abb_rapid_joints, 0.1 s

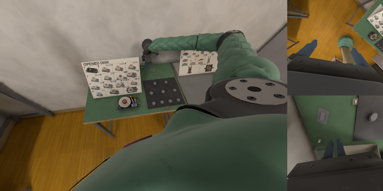R joints 64 63 -84 98 -105 74 141, 736 -450 96, 0 0 -100, -97 25 0, 13. L joints 160 78 -133 118 113 -106 38, 549 498 642, 0 0 -100, 0 -100 0, 110. Torso joints 870. Base. Head -32 58. Camera 120 -36 770, 45 -28 -85, -52 -85 0
T_ROB_R: MoveAbsJ [63.8,62.8,-84.4,97.9,-104.6,73.7,140.9], vmax, fine, tool0;
T_ROB_R: g_MoveTo 12.7;
T_ROB_L: MoveAbsJ [159.6,77.6,-133.5,117.8,112.9,-106.2,38.2], vmax, fine, tool0;
T_ROB_L: g_MoveTo 110.0;
Set_torso [870.4];
Set_base [0.0,0.0,0.0];
Set_head [-31.6,57.8];

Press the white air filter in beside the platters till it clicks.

T_ROB_R: MoveAbsJ [63.4,59.0,-83.3,90.6,-104.1,73.7,152.7], vmax, fine, tool0;
T_ROB_L: MoveAbsJ [159.7,77.7,-133.4,117.9,112.9,-106.2,38.3], vmax, fine, tool0;
Set_head [-31.4,57.7];
